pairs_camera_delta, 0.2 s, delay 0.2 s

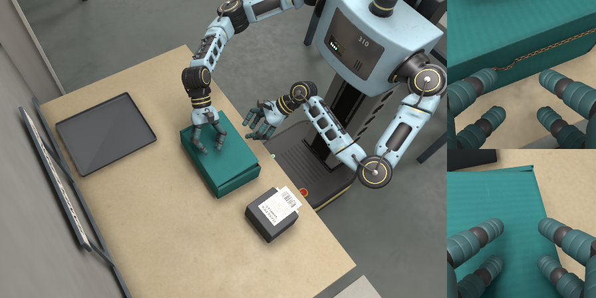R -41 -5 1164, 18 94 30, -93 26 -25, 27, tips 19 -22 131, 19 21 131, -19 22 131, -19 -24 131. L 92 -63 1233, -68 49 55, -17 -83 52, 33, tips 19 22 131, 19 -28 133, -19 -22 131, -19 22 131. Base. Camera 1133, 5 -48 -87

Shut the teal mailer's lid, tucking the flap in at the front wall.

R: position x=+7 y=+6 z=+13 rotation rx=-1.9 ry=-9.7 rz=-3.0 grip=+1 thumb thumb_x=+0 thumb_y=-1 thumb_z=+1 index index_x=+0 index_y=+0 index_z=+0 middle middle_x=+0 middle_y=+0 middle_z=+0 ring ring_x=+0 ring_y=-8 ring_z=+1 | L: position x=+58 y=+50 z=-14 rotation rx=-26.5 ry=+5.8 rz=+3.8 grip=-6 thumb thumb_x=+0 thumb_y=+0 thumb_z=+0 index index_x=+0 index_y=+5 index_z=-2 middle middle_x=+0 middle_y=+0 middle_z=+0 ring ring_x=+0 ring_y=+0 ring_z=+0 | base forward=+0 left=+0 turn_left=+0.0
